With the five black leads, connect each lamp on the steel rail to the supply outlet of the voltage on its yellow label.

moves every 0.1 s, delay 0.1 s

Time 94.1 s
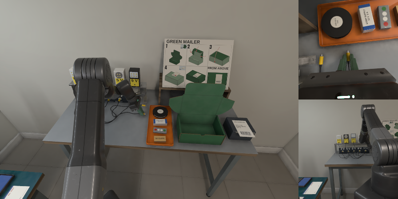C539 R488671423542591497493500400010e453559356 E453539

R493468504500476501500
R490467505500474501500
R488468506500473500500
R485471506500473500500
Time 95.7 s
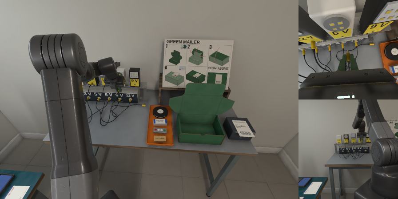C539 R451635439505592539599500488010e446536334 E453539

R498497515500497500500
R501498507
hold
hold
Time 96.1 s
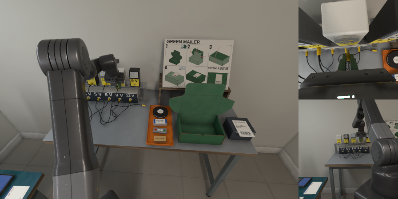C539 R449634445503592539600500493010e445540338 E453539

hold
hold
R502499505
R503498510
R503499511
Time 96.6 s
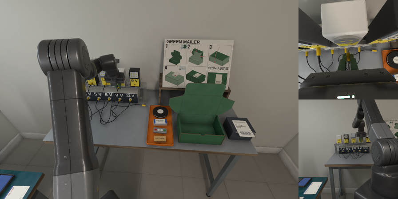C539 R450634446503592539600500493010e446540339 E453539

R501498510
R501498510
R501498511
R501498509501500500500
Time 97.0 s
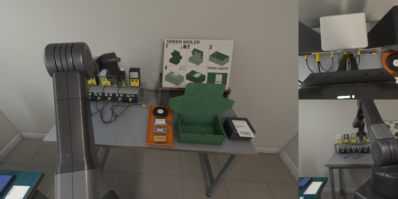C539 R451634451503592538600500493010e446544343 E453539

hold
hold
R500499502
R500499500502500500523
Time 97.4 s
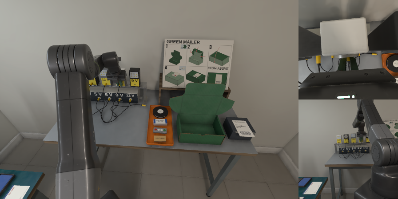C539 R451634452502593537600500493010e446545344 E453539

R500499499
hold
hold
hold
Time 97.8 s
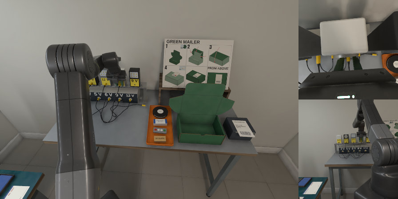C539 R451634452502592539600500493033e446544343 E453539

hold
R499497496
R499493485
R498487470501500500500
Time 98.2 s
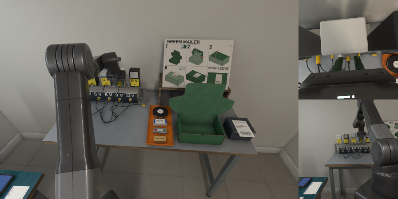C539 R451634451502592539600500493033e446544343 E453539

R500481456503500500500
R505481450
R524491462502500500500
R544505481
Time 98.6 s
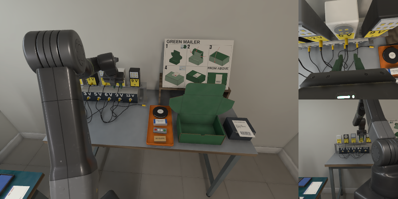C539 R451627435502591541600500493033e447531328 E453539

R554517498501500500500
R554522508
R545528515502500499500
R534532518503500499466
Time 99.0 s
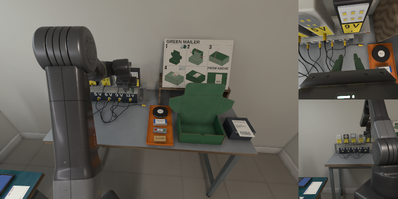C539 R472633432502590543600501493033e456531329 E453539

R521535519504500499500
R511536520505500500500
R503537520505500500500
R500535519505501499500
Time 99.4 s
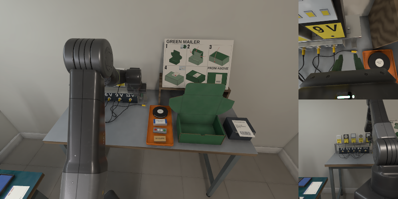C539 R482648441503588548600500494025e461541341 E453539

R499528515504500499500
R499520511503500500500
R500510505
hold
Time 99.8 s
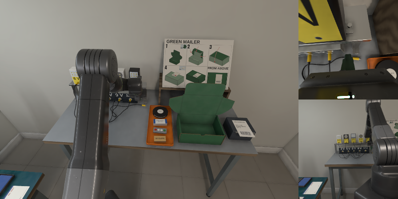C539 R482661448503585552600500493000e461550350 E453539

hold
hold
hold
R500506504
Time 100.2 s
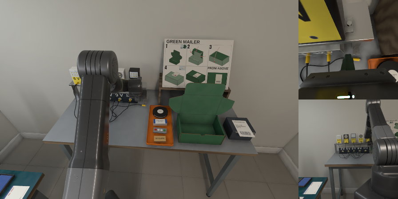C539 R482662448503585553600500493000e461551350 E453539

R500513509
R500516509
R499515506
R499513502
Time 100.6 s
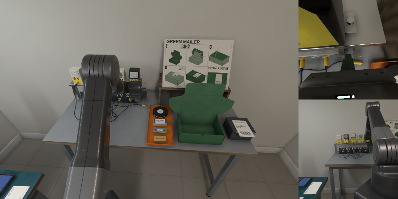C539 R482668452503585553600500493000e461556353 E453539

R500511499
R500508498
R500505498
R500502492498500500500
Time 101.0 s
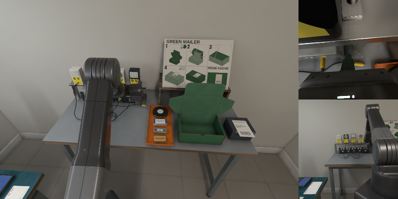C539 R482673452503585553600500493000e461559356 E453539

R499500484496500500500
R499499481495500500500
R498499481494500500500
R499500481494500501500
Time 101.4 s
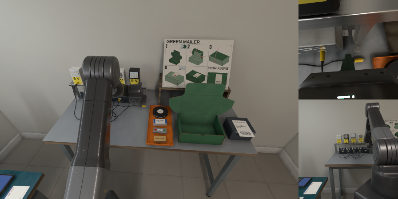C539 R482673446503588548600500493000e461557355 E453539

R499499481494500501500
R499499481494500500500
R498499483494500500500
R499499489
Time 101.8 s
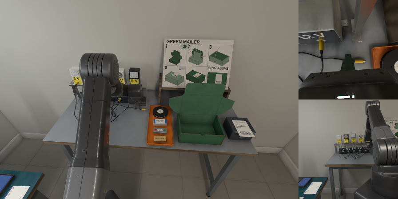C539 R481673439503592540600500493000e461554353 E453539

hold
hold
R500499499
hold
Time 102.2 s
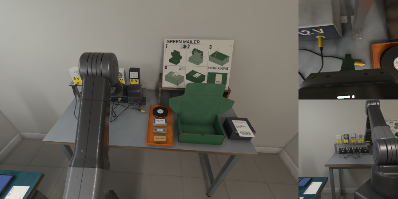C539 R481673437503593538600500493000e461553352 E453539

R500498499500501500500
R501490499500509500500
R503482499500518500500
R504484498501521500500
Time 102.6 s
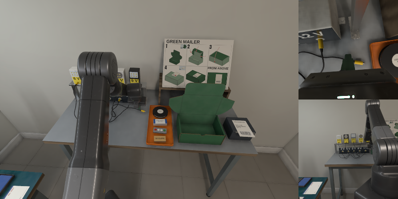C539 R482671437506593537599500484000e460553351 E453539

R505491497501522500534
R505494497501523499500
R504495496501523499500
R504496495501522499500
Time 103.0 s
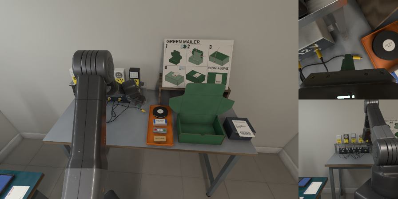C539 R484667436519592534588500452008e458551350 E453539

R505496495501522499500
R505497495501523499500
R505497495501523499500
R504497494501522499500
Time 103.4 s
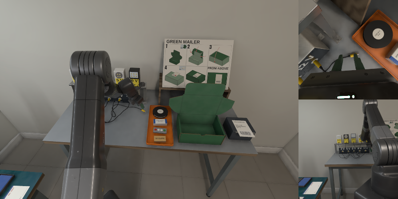C539 R486666435530592526567500425034e456552351 E453539

R504496494501522499500
R504496494501522499500
R504497495501521499500
R503498496501513499500
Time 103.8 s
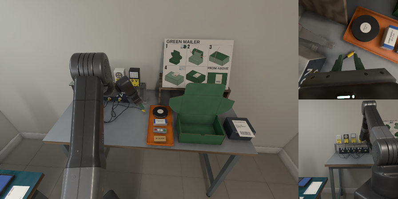C539 R487665432539591516539500408034e454554352 E453539

hold
hold
hold
hold
R500502498500506501510
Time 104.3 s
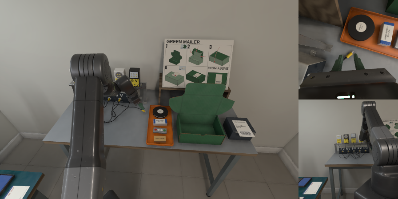C539 R488665432540590514532500405034e454554353 E453539

R501505498500512501500
R502506498500515500500
R502505497500515500500
R502506496500514500500
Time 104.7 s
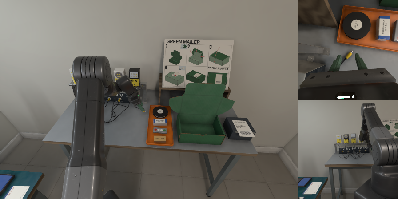C539 R488667431542591506514500401044e453558355 E453539

R502506497500514500500
R502506497500515500500
R501506497500514500500
R501506498500508500500
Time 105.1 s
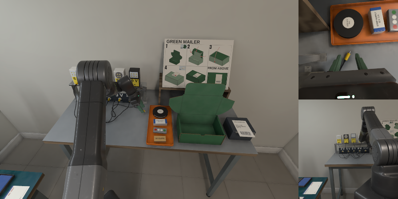C539 R489670431542591497493500400044e453562358 E453539

R501507498
R500506499
R500504499
hold
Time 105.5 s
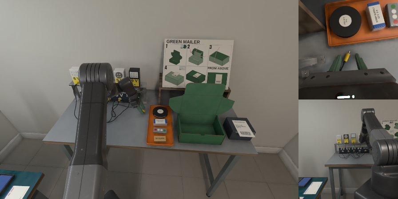C539 R489673430542591495488500401044e454565360 E453539

hold
R500499499500500500460
R500499499500500500460
R500499499500500500460
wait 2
R500499498500500500475
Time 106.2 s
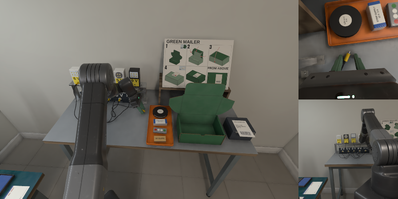C539 R489673430542591495488500401025e454566360 E453539

hold
hold
hold
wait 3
R501494495500493500500
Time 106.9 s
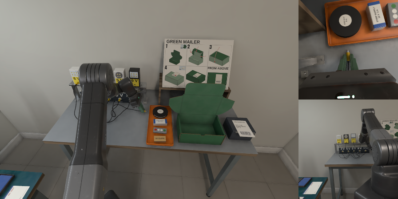C539 R489673430542591495488500401010e453566360 E453539

R501488492500486500500
R501481489501480500500
R501479488501476500500
R500477489500475500500
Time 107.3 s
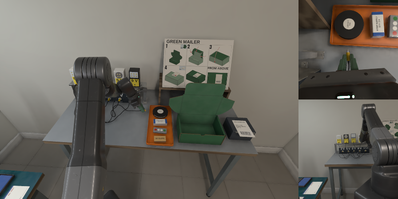C539 R490668427542591505512500401010e454558355 E453539

R497477491500474500500
R494477493500474500500
R493476495500474501500
R491476497500474501500
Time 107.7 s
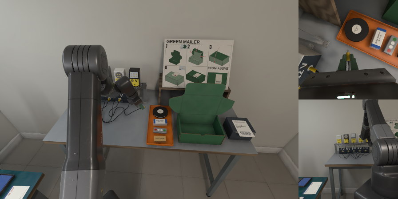C539 R488658424537591521549500413010e455546346 E453539

R490476499500474500500
R488476500500474500500
R488477501499474501500
R487476503499474501500
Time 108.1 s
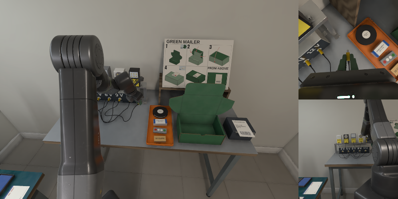C539 R483647424524591534582500442010e456535335 E453539

R487476505500474500500
R486476510500474500500
R485478516499475500500
R486481526500479500500
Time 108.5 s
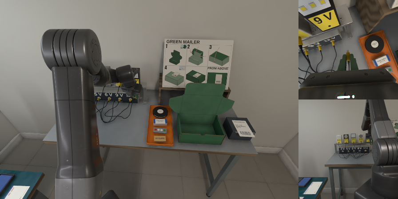C539 R478638428511591539596500473010e456532331 E453539

R489486532500484500500
R494492531500491500500
R498496524500496500500
R500498513
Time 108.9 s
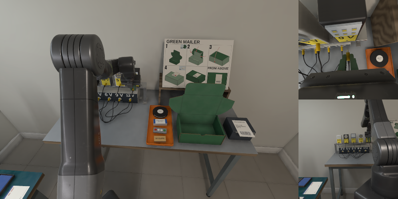C539 R474634441503592540600500492010e457536336 E453539

hold
R501498498501500500500
R500498498
hold
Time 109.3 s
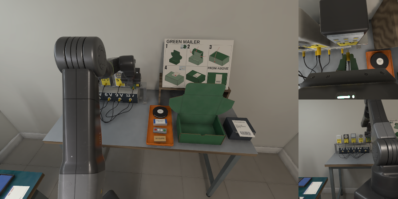C539 R474633443503591541600500493010e457538338 E453539

hold
hold
R501499504499500500500
R502499509
R502499511
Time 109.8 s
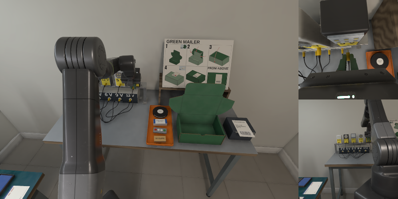C539 R474633444503592540600500493010e457539339 E453539

R502499510
R501498510
R500498511
R500498509
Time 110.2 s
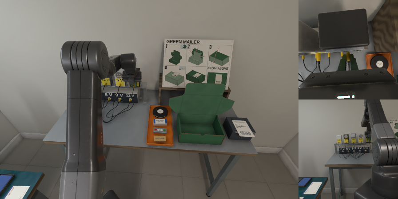C539 R475633449503592539600500493010e457542343 E453539

R500498507
hold
hold
R500498502
R500499500502500500523
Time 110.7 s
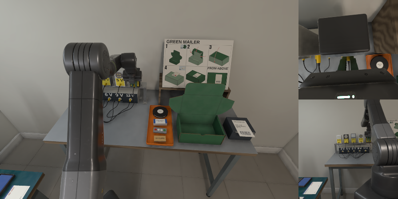C539 R475634450503592538600500493010e457543344 E453539

R500499499
hold
hold
hold
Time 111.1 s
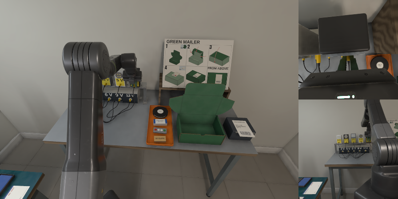C539 R475634450502592539600500493010e457543343 E453539

hold
R499498496
R499494487
R498489475501500500500
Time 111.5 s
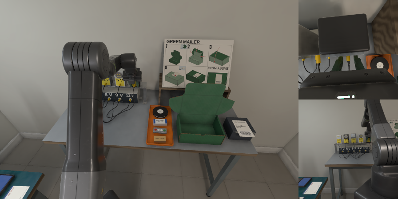C539 R475634449503592540600500493033e457542342 E453539

R498483463
R497481455501500500500
R497481452501500500500
R497482452501500500540
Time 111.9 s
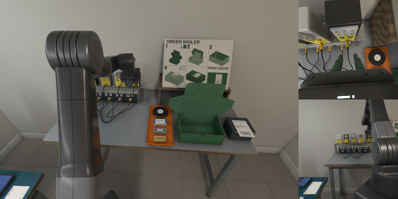C539 R474627433503591541600500493033e457528325 E453539

R497483452501500500540
R497484453500500500540
R497488461499500500540
R498492471499500500540
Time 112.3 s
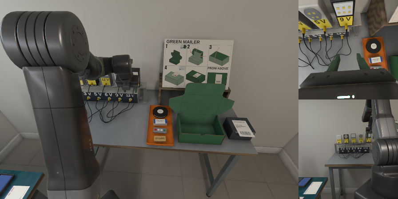C539 R473620415503590543600500493063e457521311 E453539

R499496485500500500536
R499498495
hold
hold
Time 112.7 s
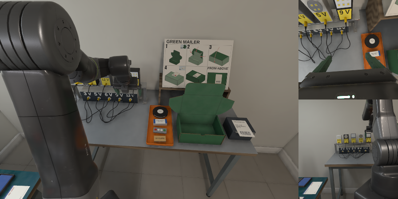C539 R472618408503590543600500493109e456518305 E453539

hold
hold
hold
hold
